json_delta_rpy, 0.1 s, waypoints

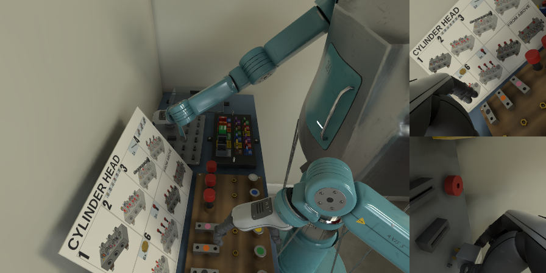R 587 -263 36, -9 -72 -69, 99 -11 -1, 12, tips 18 28 124, 16 65 125, 6 45 63. L 306 274 147, -3 0 -100, -100 0 3, 96, tips 15 12 123, 21 -106 124, 4 -106 125. Base. Camera 374 547 647, 6 -76 -64, -100 -8 0

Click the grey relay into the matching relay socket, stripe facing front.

{"right": {"position": {"x": 0.1, "y": 0.1, "z": -1.7}, "rotation": {"roll": 0.2, "pitch": -0.1, "yaw": 0.1}, "grip": 0.00, "thumb": {"thumb_x": 1.2, "thumb_y": 22.9, "thumb_z": -8.0}, "index": {"index_x": 1.9, "index_y": -21.4, "index_z": -7.8}, "middle": {"middle_x": 0.0, "middle_y": 0.0, "middle_z": -0.1}}, "left": {"position": {"x": 0.2, "y": -0.2, "z": 0.0}, "rotation": {"roll": -0.2, "pitch": -0.4, "yaw": 0.0}}, "base": {"forward": -0.2, "left": -0.7, "turn_left": 0.0}}
